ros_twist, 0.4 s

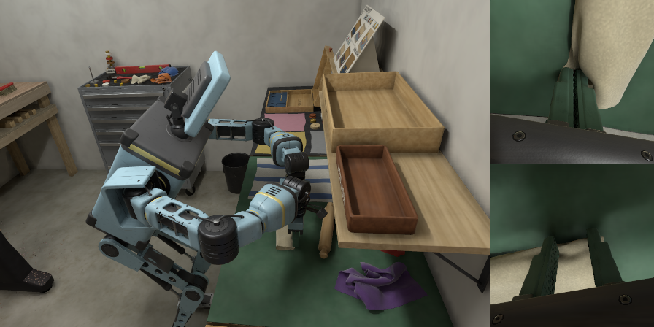R 559 -185 19, -1 0 -100, -1 -100 0, 30. L 548 -15 15, -6 1 -100, -100 4 6, 2. Base. Camera 566 -1022 833, -16 84 -52, 99 13 -8

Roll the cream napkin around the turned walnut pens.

right_twist: {linear: {x: 0.000, y: 0.001, z: -0.011}, angular: {x: 0.00, y: 0.00, z: 0.00}}
right_gripper: {position: 0.030}
left_twist: {linear: {x: 0.000, y: 0.000, z: 0.000}, angular: {x: 0.00, y: 0.00, z: 0.00}}
left_gripper: {position: 0.001}
cmd_vel: {linear: {x: 0.000, y: 0.000}, angular: {z: 0.000}}
